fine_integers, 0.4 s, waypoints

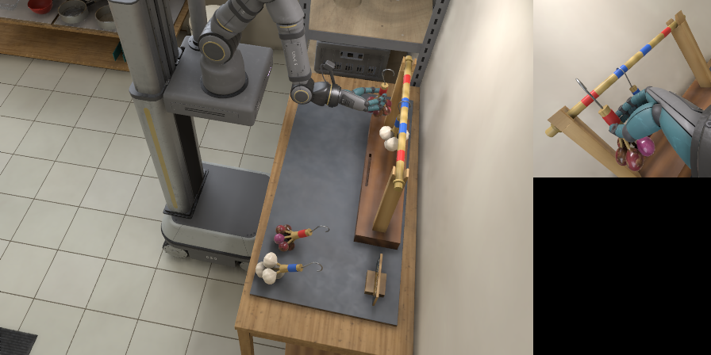R 526 -38 244, 77 63 -9, 63 -77 -3, 11, tips 13 27 104, 17 50 105, 4 51 105. Base. Camera 433 -1045 1219, -13 56 -82, 98 22 0
52641,-3780,24407,-19129,-6538,-17348,1137,1301,2688,10400,1710,5046,10499,375,5125,10515,0,0,0

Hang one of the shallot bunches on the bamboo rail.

54009,-3726,24506,-19037,-7305,-17322,0,1477,4311,9811,1672,4095,10171,395,4460,10238,9,1,2
